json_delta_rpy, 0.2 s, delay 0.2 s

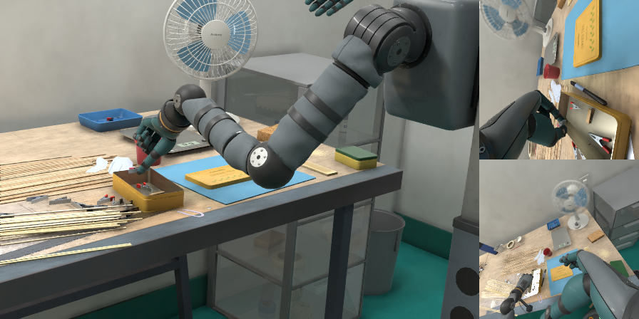R 406 -59 429, 6 84 -55, 84 -33 -42, 96, tips 15 -12 123, 21 106 124, 4 106 125, -13 107 122, -28 104 102. L 545 296 67, 35 41 -84, -76 65 0, 0, tips 14 -35 124, 16 -54 126, 6 -45 67, -10 -41 59, -21 -41 53. Camera -729 1229 584, 69 -66 -30, -67 -74 6

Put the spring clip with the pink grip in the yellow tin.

{"left": {"position": {"x": 0.2, "y": 0.0, "z": -13.7}}}
